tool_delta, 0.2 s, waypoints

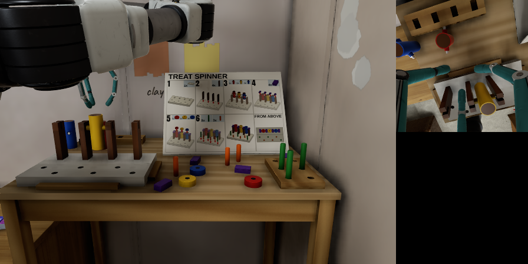R -326 111 842, 1 100 0, 68 -1 -73, 51, tips 0 -32 199, 28 16 199, -28 16 199. Camera 287, 0 24 97, 100 1 0

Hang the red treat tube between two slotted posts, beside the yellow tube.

R512473510501499477499t500500500i500500500m500500500
